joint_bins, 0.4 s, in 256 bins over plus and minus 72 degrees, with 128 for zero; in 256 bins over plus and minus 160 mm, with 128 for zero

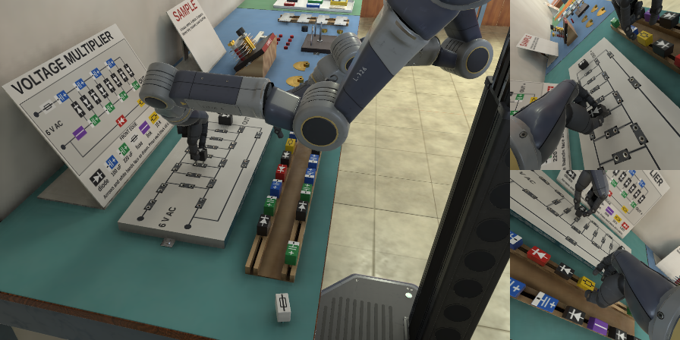R joints -14 -24 -17 115 -26 -61 34, 325 -90 65, 0 0 -100, 100 0 0, 21, tips 15 22 124, 15 72 125, 7 44 74, -10 40 66, -22 39 60. L joints -16 36 15 54 28 -87 -87, 520 31 60, -1 0 -100, 0 100 0, 7, tips 15 -31 124, 16 -60 125, 6 -45 63, -10 -43 56, -22 -42 51. Torso joints 667. Base. Camera 199 811 583, 19 -80 -57, -97 -23 0

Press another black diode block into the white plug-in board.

128 128 128 128 128 128 128 57 128 128 128 128 128 128 128 128 128 128 128 128 128 128 128 127 127 128 129 128 129 129 0 128 128 128 128 128 128 128 128 128 128 128 128 128 128 128 128 128 128 128
